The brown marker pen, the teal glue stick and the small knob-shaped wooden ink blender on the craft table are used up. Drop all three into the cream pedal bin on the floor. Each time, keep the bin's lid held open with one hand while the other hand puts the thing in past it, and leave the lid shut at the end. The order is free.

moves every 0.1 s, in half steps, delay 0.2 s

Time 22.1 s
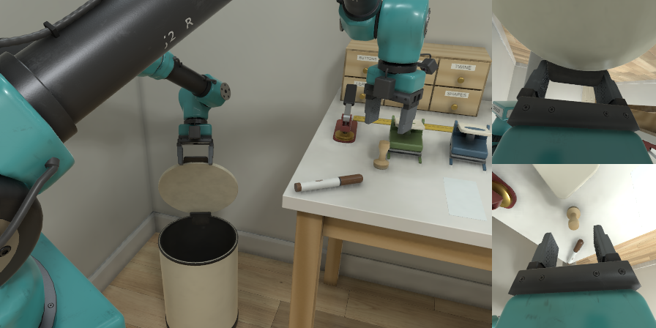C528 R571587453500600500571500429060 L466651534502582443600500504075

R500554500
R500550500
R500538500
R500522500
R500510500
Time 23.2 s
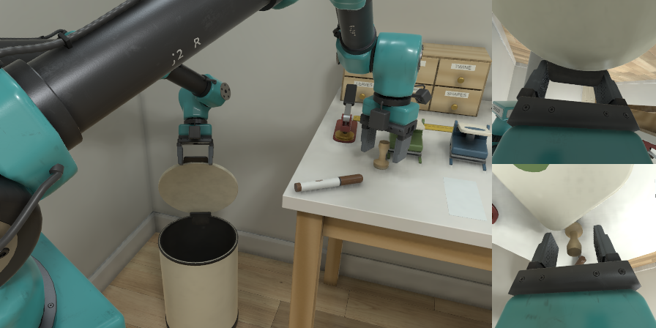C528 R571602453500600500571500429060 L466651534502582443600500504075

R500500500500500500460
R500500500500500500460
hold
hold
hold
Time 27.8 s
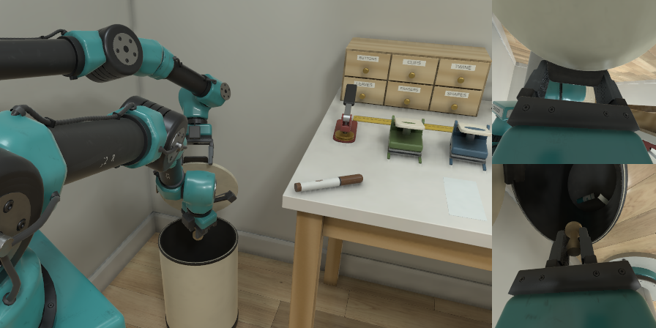C528 R466697513490593535567532433020 L466651534502582443600500504075

hold
hold
hold
R502500500500500500526
hold
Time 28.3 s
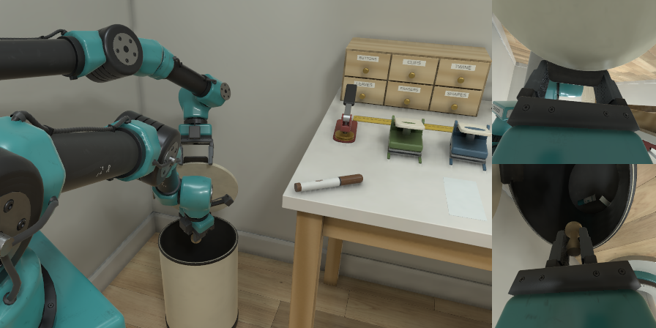C528 R465698513491593536567532433020 L466651534502582443600500504075

R500500500
hold
hold
hold
hold
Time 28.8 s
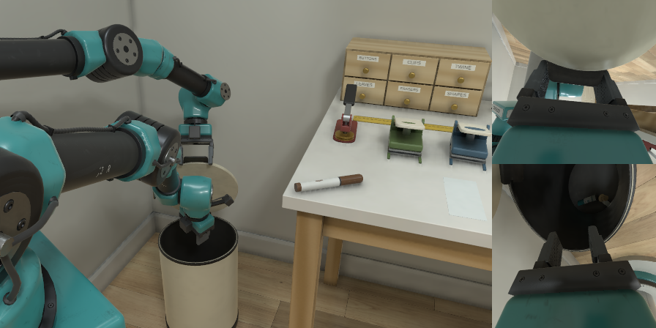C528 R465698513491593536567532433046 L466651534502582443600500504075

hold
R505490497500500502500
R507478491496502501500
R515460480494502503500
R521442469489502505500
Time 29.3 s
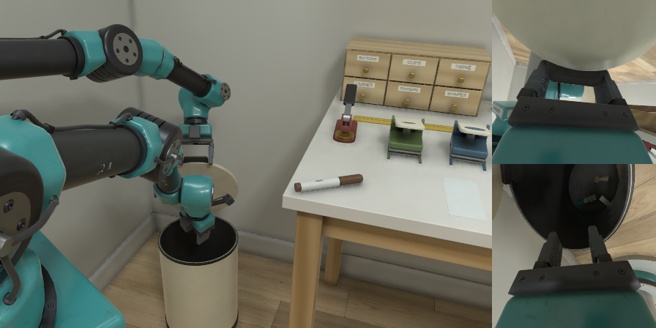C528 R466696512491593535567532433046 L466651534502582443600500504075

R528422461487504504500
R528412456486506502500
R533406452486508502500
R535408450486508502500
R535410452488508500500
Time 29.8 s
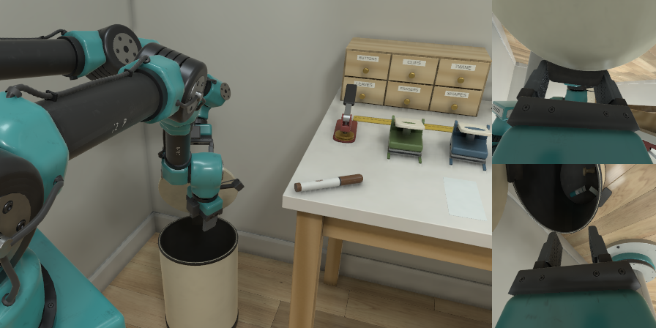C528 R473675502489596525562526426046 L466651534502582443600500504075

R533410452488510500500
R535406452488510500500
R533410452488510498500
R535408450488510496500
R535410452488510496500
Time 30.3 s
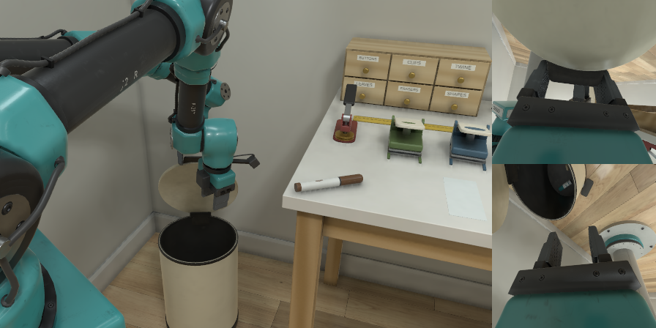C528 R483650489491598516555518419046 L466651534502582443600500504075

R535408452491510495500
R535408450491510495500
R537412451493510495500
R539412451493512493500
R539414449493512491500
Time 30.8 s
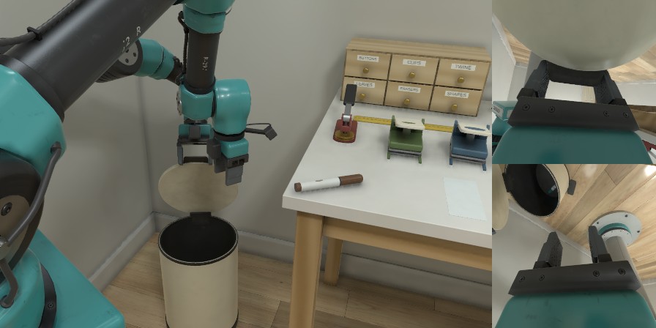C528 R492625476497600509548509413046 L466651534502582443600500504075

R539416449493510491504
R544416446493510491500
R546418446495512491500
R548426444495512491500
R555432439495510491500
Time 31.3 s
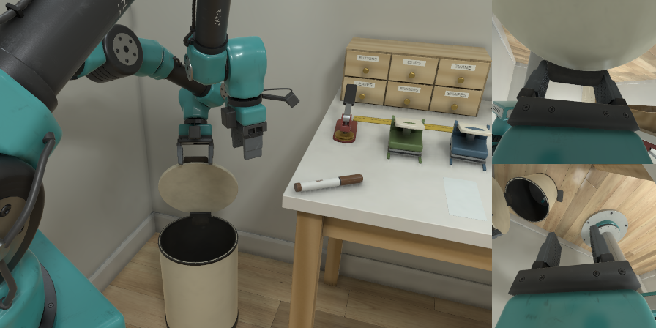C528 R504602461506600503538501408050 L466651534502582443600500504075

R563446436499510494500
R570462435501508494500
R576482432501508494500
R576500434503506496500
R571510441504506499500
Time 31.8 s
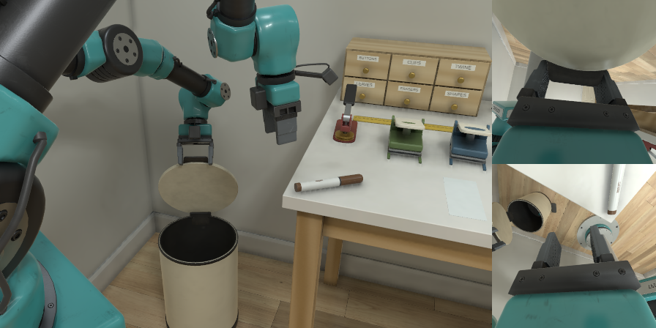C528 R522589443512599501530498405050 L466651534502582443600500504075

R559512454
R543510468502502498500
R525508479
R511504491
hold
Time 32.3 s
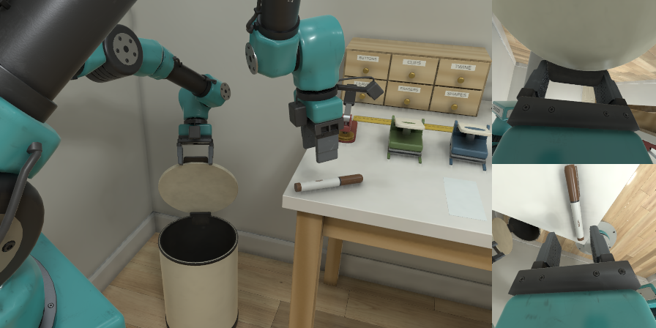C528 R536591432513599504527500404050 L466651534502582443600500504075

R500500500
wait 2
R504506501
R512514502
R522530503
R525546506
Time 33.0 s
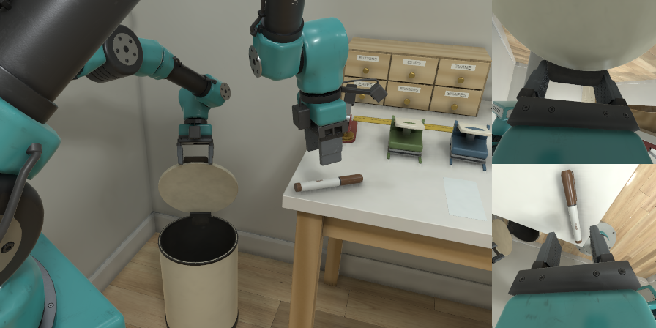C528 R537592432514599504527500404050 L466651534502582443600500504075

R518554504
R506554501
R502542500
R500524500
R500512500
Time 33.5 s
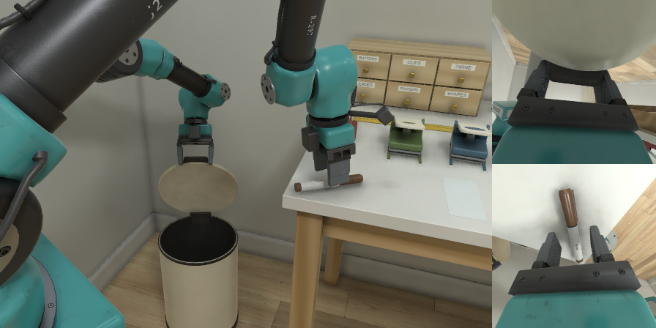C528 R542605432514599503527500404050 L466651534502582443600500504075

hold
hold
hold
R500498500500502500460
R500498500500502500460
R500500500500500500460
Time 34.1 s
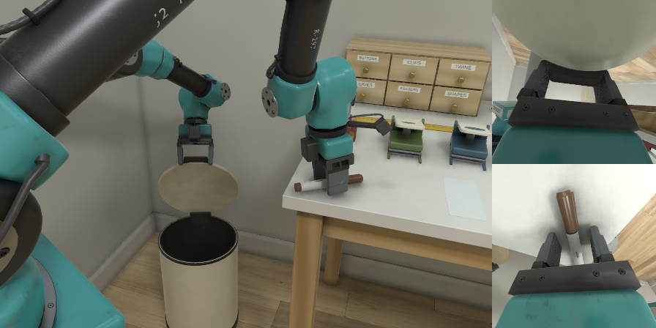C528 R542608432514599504527500404050 L466651534502582443600500504075

R500500500500500500460
hold
hold
hold
hold
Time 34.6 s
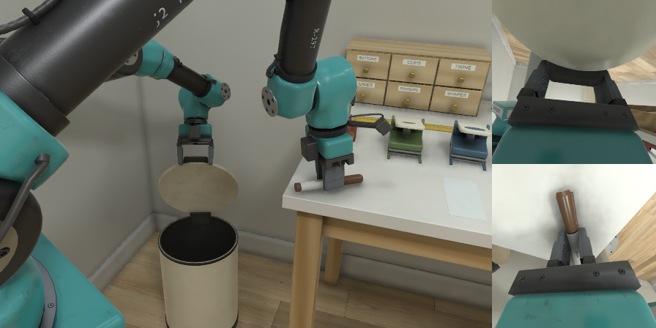C528 R542607432514599503526500404017 L466651534502582443600500504075

hold
hold
R500490500
R500474500
R502450498
R500432502
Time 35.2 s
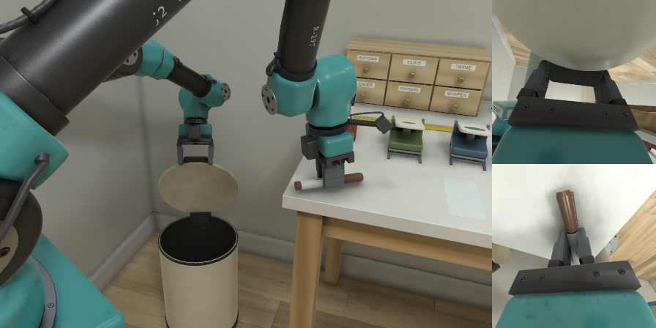C528 R542605432514599504526500404015 L466651534502582443600500504075

R479422519502494500500
R454426538502488500500
R436452556502486500500
R424478566504484501500
R419502571506482501500
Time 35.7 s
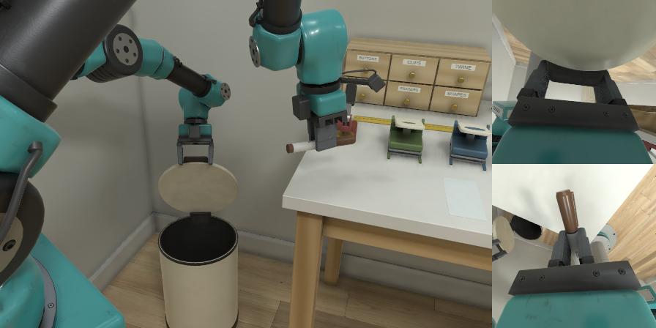C528 R533587440513599506533502406015 L466651534502582443600500504075

R419514571506484501500
R423528572506486503500
R429540571505490505500
R434558567505494507500
R442568565505496507500
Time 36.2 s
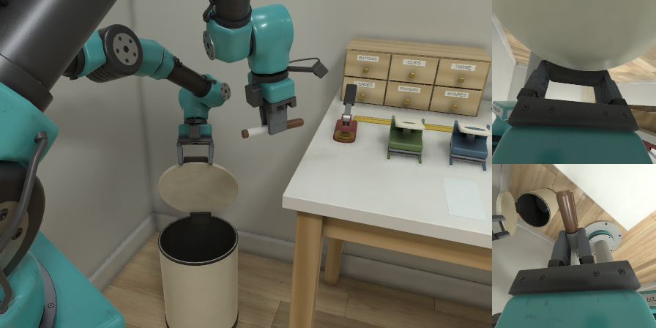C528 R512592460510599513546507411015 L466651534502582443600500504075

R449578561505498509500
R454580556505500509500
R456586554505502509500
R460586553503504508500
R462590553503504508500
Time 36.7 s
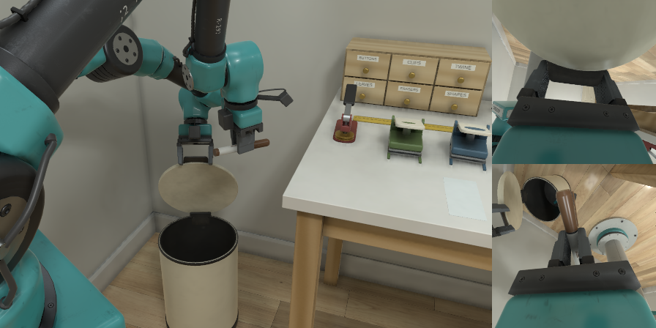C528 R497613476503599517546514412015 L466651534502582443600500504075

R465588550505506509500
R465590550507506507500
R467590550507506507500
R466592552507506507500
R469590550505506505500
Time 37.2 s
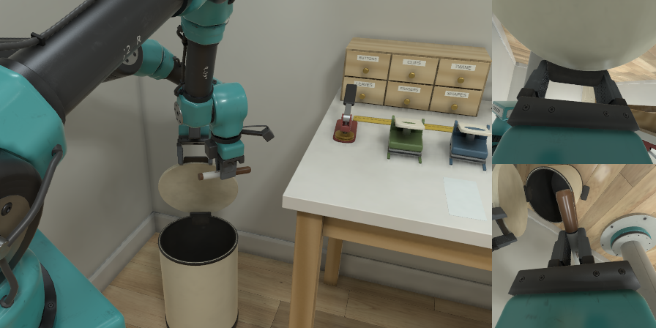C528 R487639491496598521540521411015 L466651534502582443600500504075

R467594550507508505500
R469592548508508503500
R469594548508508503500
R469594550510508503500
R469594550510510501500
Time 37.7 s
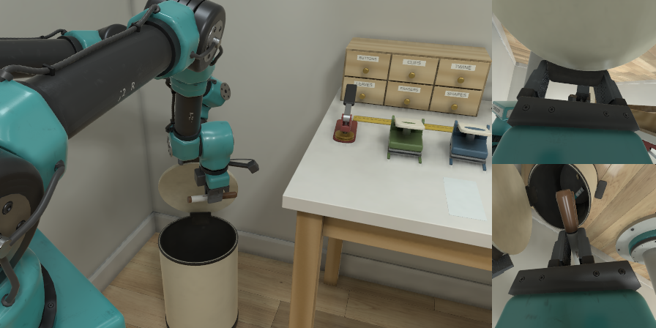C528 R478664504493596527533527410015 L466651534502582443600500504075

R471592548510510499500
R474584545508508499500
R478570539508508497500
R486546526506506497500
R492530515504504499500
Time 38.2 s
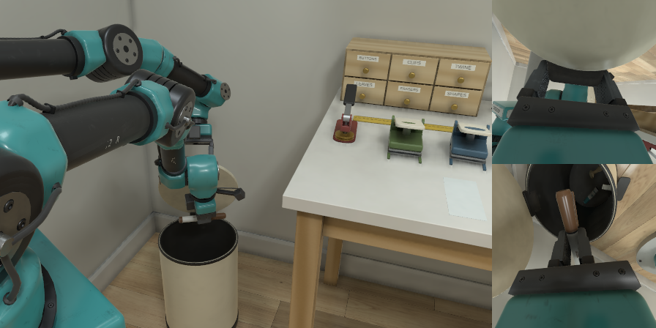C528 R470688516495594535525535410015 L466651534502582443600500504075

R497512508
R500504502
hold
hold
R500500500500500500522
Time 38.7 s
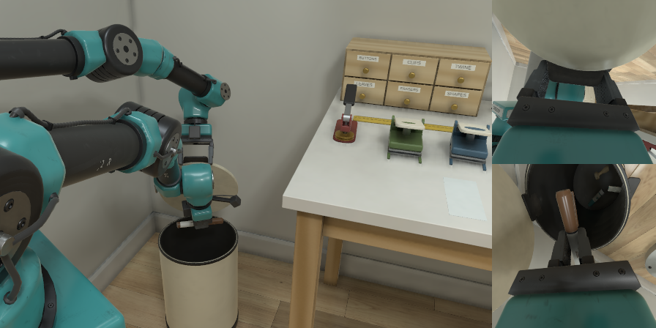C528 R469692518497593537524536410015 L466651534502582443600500504075

hold
hold
hold
hold
hold
